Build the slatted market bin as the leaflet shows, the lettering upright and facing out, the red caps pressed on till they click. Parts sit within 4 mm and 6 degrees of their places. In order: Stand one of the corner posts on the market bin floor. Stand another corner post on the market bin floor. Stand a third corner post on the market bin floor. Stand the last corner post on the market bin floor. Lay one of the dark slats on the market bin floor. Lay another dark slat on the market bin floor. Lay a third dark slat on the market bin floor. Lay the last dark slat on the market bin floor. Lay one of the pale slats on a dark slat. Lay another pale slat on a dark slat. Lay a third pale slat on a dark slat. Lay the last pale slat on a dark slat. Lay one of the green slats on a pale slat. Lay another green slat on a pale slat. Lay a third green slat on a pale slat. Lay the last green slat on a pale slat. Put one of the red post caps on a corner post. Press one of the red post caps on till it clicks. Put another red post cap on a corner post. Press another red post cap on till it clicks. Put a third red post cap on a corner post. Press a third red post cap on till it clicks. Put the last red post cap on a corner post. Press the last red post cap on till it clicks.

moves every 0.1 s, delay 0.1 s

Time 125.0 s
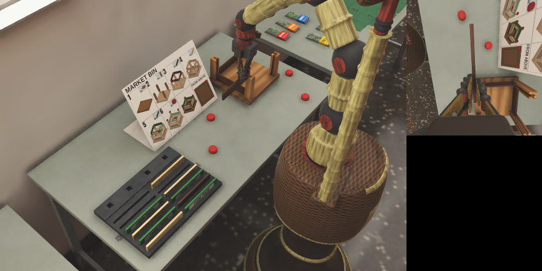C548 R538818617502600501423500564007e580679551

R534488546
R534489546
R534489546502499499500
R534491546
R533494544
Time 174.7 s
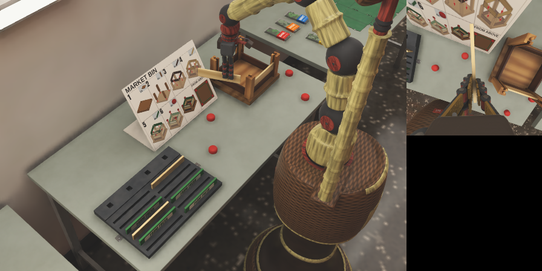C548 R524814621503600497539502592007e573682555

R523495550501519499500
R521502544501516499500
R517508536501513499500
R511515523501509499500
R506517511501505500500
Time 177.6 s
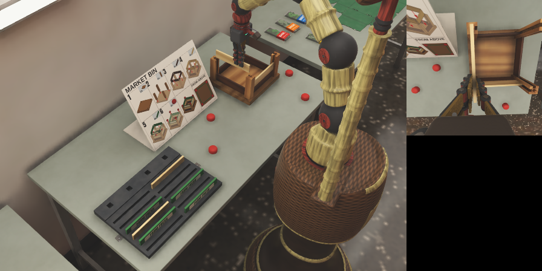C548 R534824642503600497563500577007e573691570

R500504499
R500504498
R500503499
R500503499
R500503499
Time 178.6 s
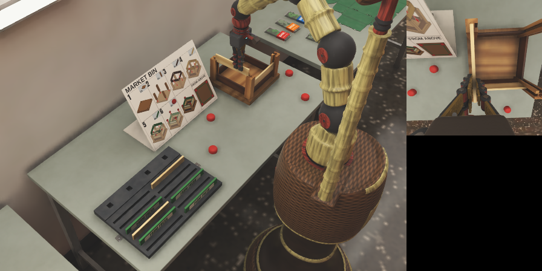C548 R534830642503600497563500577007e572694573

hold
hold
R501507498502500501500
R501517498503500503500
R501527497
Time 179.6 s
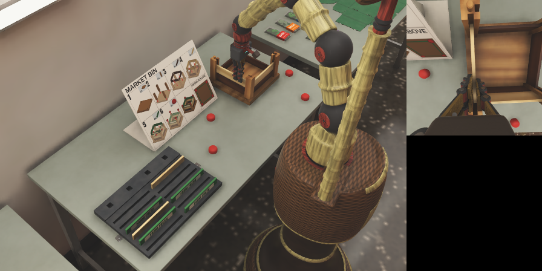C548 R534848641501600500563500577007e569701578

R501502499
R501500499
hold
hold
hold
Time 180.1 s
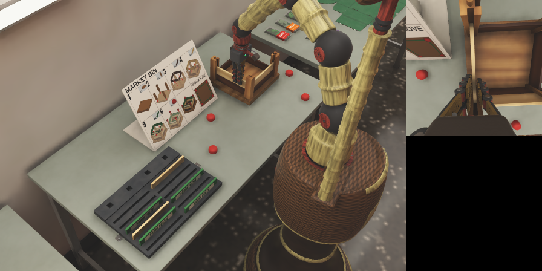C548 R534848642501600500563499577020e569702579

hold
hold
hold
R500487499
R500475498
R499466496500498501500
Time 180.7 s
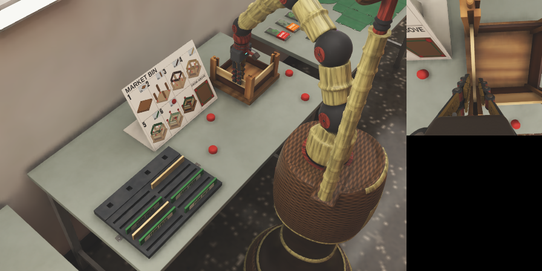C548 R534844642501600500563499577020e570699577

R497466490500496500504
R488470478500492500500
R478476466500487500500
R473485456499483500500
R472492453499481500500
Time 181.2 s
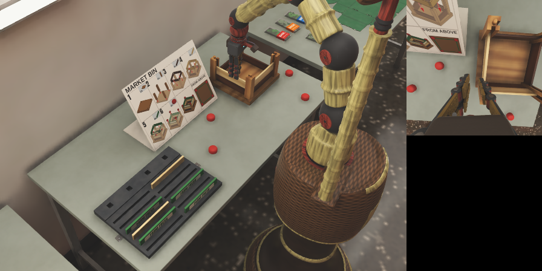C548 R526831629500600501549499587024e570690565

R472498451499481500500
R471501451500481500500
R471502451500481500500
R471502451499481500500
R471503452499480500500
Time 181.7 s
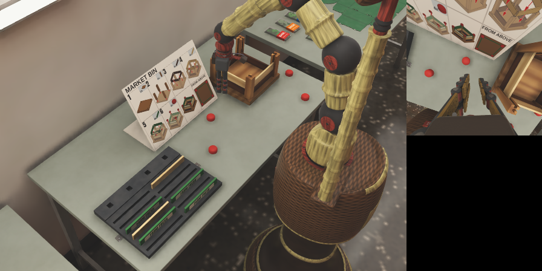C548 R510832602501600501513499599024e564687553

R471504452499480501500
R471504452499481501500
R471503452499481501500
R471503452499481501500
R471503452499481501500
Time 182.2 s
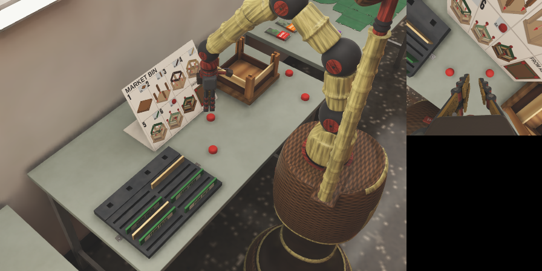C548 R496834580501600501482499598024e557687542

R471503453499481500500
R471503453499480500500
R471503453499480501500
R471504453499481501500
R472506454499481501500
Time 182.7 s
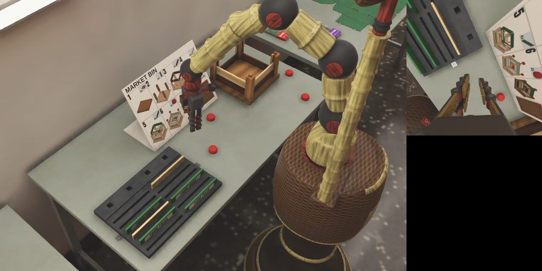C548 R481837556501600501450500587024e548689532

R472508455499481501500
R475511458499483501500
R477513463499485501500
R482518469499487501500
R485521476499490501500
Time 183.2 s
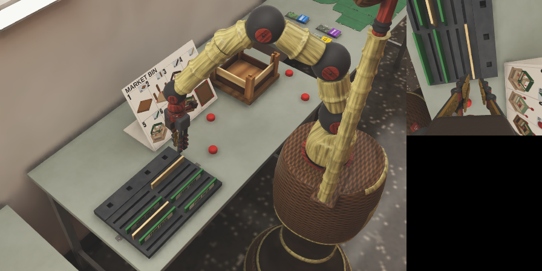C548 R469844535501600501427500569024e538696523

R492521486500494501500
R496517494500497501500
R500512499
R501508500
hold
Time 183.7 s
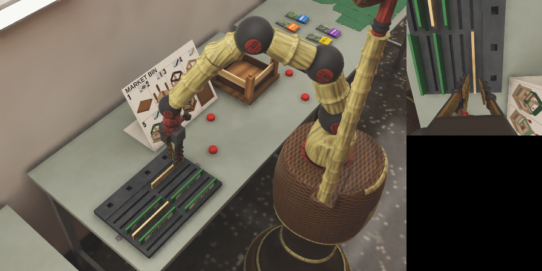C548 R466852531500600501423500564024e532701522

hold
hold
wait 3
R502499502
R503499503
hold
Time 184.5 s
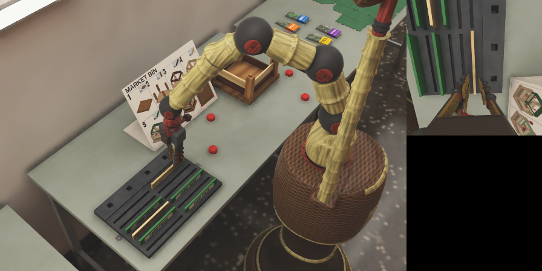C548 R466853531500600500423500564024e532702522

hold
R501498500
hold
R501503500
R501510500499500500500
R502516500
R501517500
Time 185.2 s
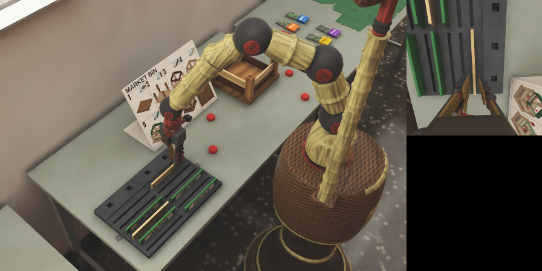C548 R466857531500600500423500564024e530704523

R502514500500500500500
R502510500
R501505500
hold
hold
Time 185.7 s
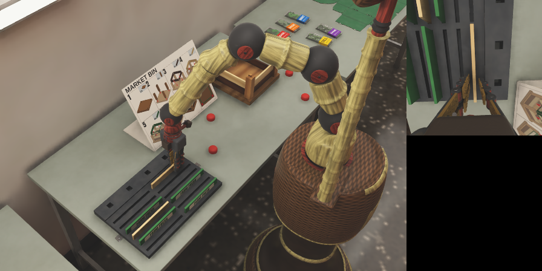C548 R466862531500600500423501564024e527708523

R501498501500500500476
hold
hold
hold
hold
hold
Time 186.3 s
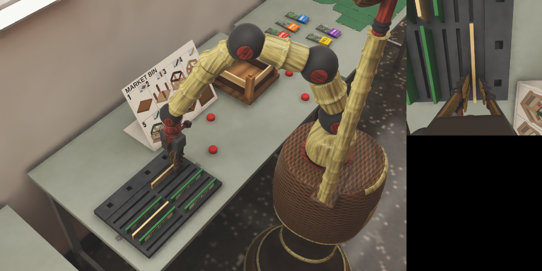C548 R466862531501600500423501564017e527708523

hold
hold
hold
hold
R502497500
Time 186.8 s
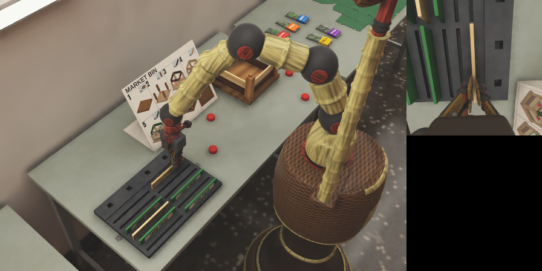C548 R466862531501600500423501564007e527708523

R502489500
R501478500
R501469500
R502466501
R506465511
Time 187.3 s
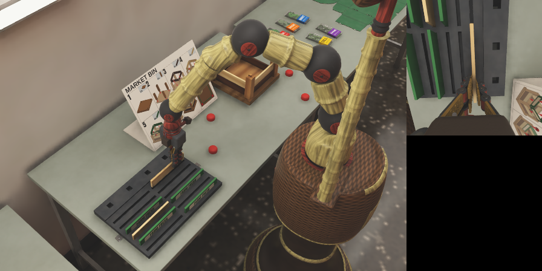C548 R466852531500600500423500564007e533701522

R510463523
R515466536
R519471546
R522478552501500499500
R523482554
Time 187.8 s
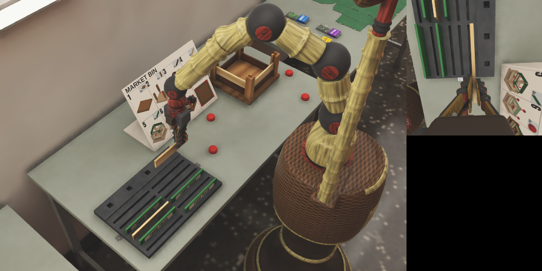C548 R472838547500600499423501564007e544692530

R522485554
R523487554
R523488555
R523488555
R523488555
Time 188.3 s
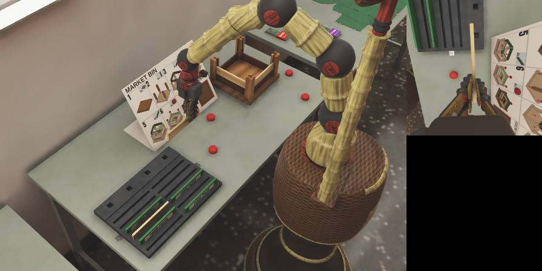C548 R483831575501600499423501564007e551689541

R523488555502500499500
R523488555
R522488555
R523488555
R523488555501499500500
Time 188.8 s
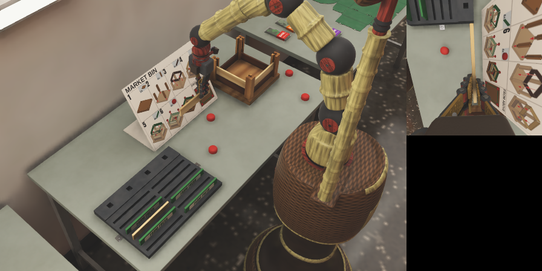C548 R495825606501600500423501564007e557689553

R523489555
R522488555502500499500
R522488554
R522488553
R522488553
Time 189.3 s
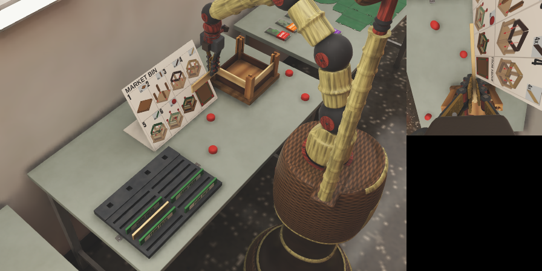C548 R506820634502600501423501564007e562692565

R523488553
R523487554
R522488553
R522488553502499500500
R522490552502499499500
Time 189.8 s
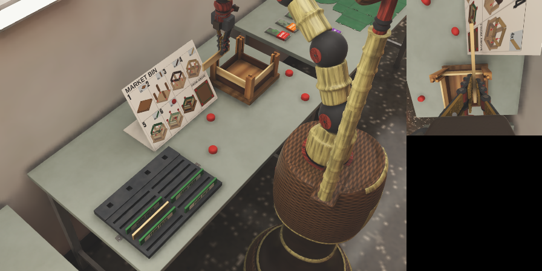C548 R517815662502600501423501563007e565699580

R521492552
R521496550
R519503544
R516509536
R510514524
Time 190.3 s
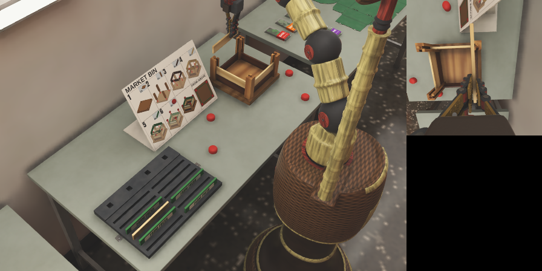C548 R527815685502600502422501563007e568712595

R505516513
R502514503
R501509499
R501504498
R500500498
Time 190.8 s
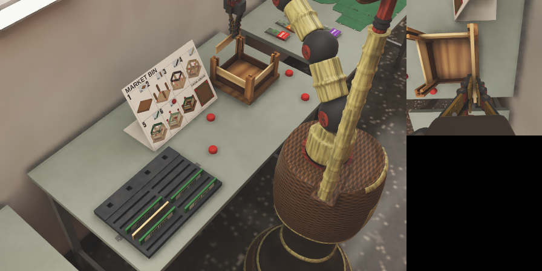C548 R529822691502600503422500563007e568717598

hold
R500498498
hold
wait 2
R500497496
hold
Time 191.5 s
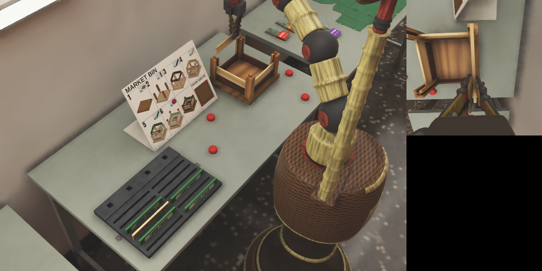C548 R528822690502600502422500563007e568717598

hold
hold
hold
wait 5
R501500500
R501501502
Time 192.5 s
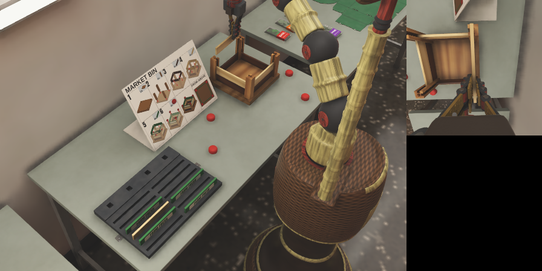C548 R528822690502600503422500563007e568717598

R501503502
R500504500
R500505498
R501504498
R501503498
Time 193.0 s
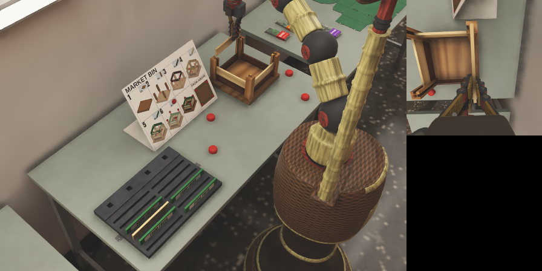C548 R529826691502600503422500563007e567719599

R501503498
R500503497
R499503497
R499503497
R500503498
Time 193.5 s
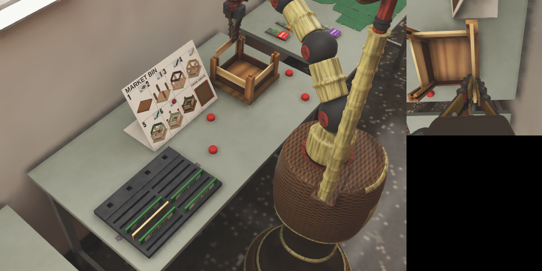C548 R528828691502600502422500563007e567720599

R501504498
R501503499
R501501499
hold
hold
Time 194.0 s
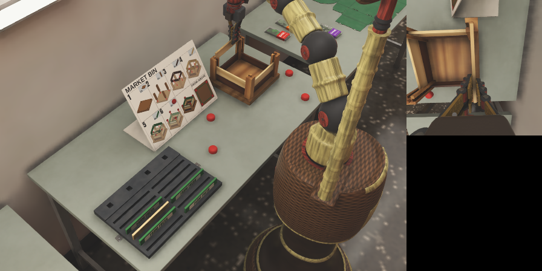C548 R528830691502600503422500563007e567721600

hold
R501507499499500501500
R502517499497500502500
R502528499
R501530500
R500528498
R500522497
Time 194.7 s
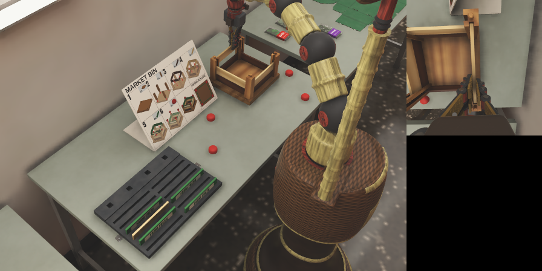C548 R529842692501600499422501563007e566729604

R500514498
R501508498500500501513
R501503499
hold
hold
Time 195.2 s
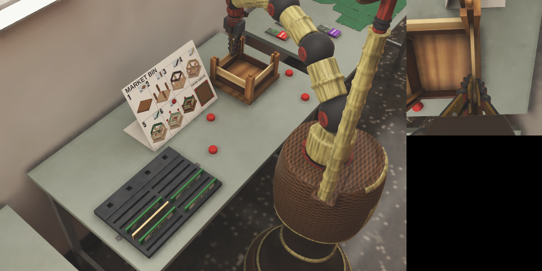C548 R529848691500600499422500563008e566731605

hold
hold
hold
hold
R501486498
R500473498
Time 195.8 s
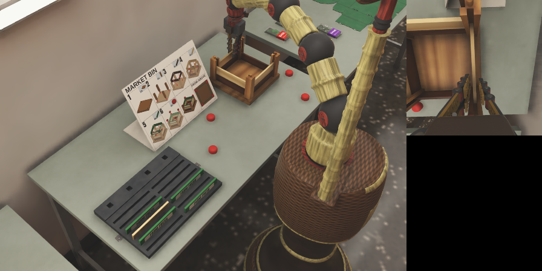C548 R529848691500600499422501563020e566731604

R500461499
R500459495
R496462485
R491467472500500500504
R485477458
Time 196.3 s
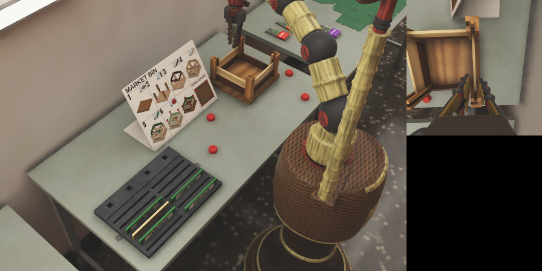C548 R528831688500600500422500563020e567717597

R482484449
R481493444
R481497444
R481500445
R481501445
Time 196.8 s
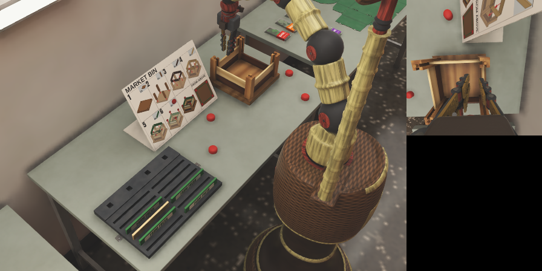C548 R517826659500600500422500563024e564702581

R481502444
R481502443
R481502444
R482502444
R481502444
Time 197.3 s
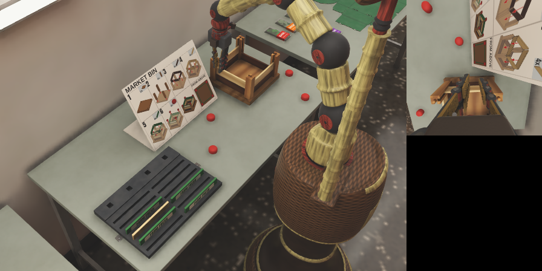C548 R509828634500600500422500563024e561694566

R481502444
R481502444
R481502444
R481502444
R481502445
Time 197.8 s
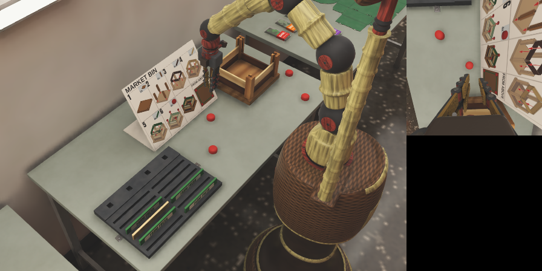C548 R499830605500600501422500563024e558690552

R481503445
R481502445
R481502445
R482502445499501501500
R482502445
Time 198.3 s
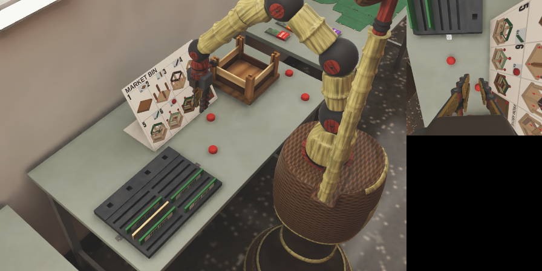C548 R488832574500600501423500563024e554688539

R482502445
R481502445
R481503446
R481503446
R481502446
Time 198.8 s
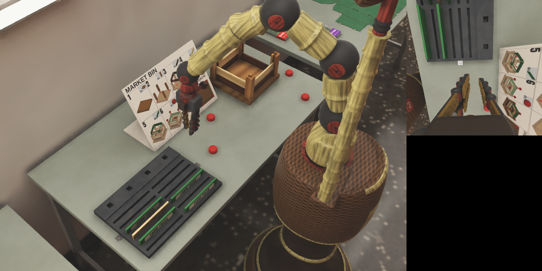C548 R478834546500600501423500564024e548688527

R481502445
R481502445
R481502445
R481502446
R481502446
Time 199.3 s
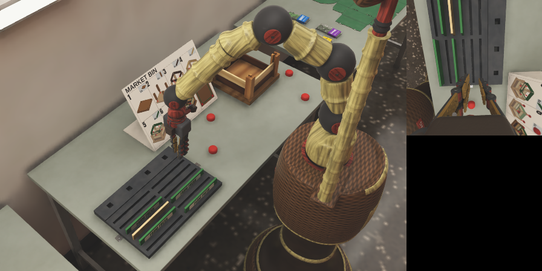C548 R469836520500600501423500564024e542691514

R481502446
R481504445
R481506446
R483509450
R484511455
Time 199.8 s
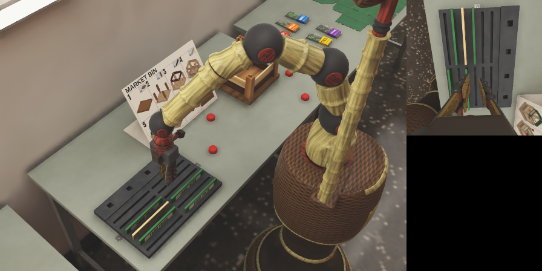C548 R459839492500600501423500564024e534697501

R487516462
R490520469
R494521481
R497519492
R499514499
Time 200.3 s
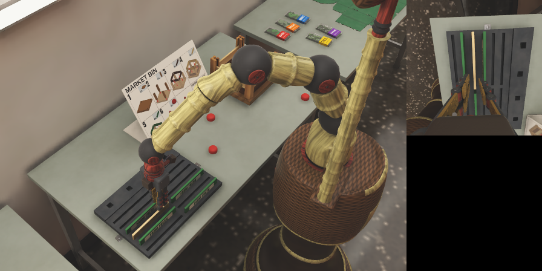C548 R454849476500600501423500564024e527706493

R501509501
hold
R502500500
hold
hold
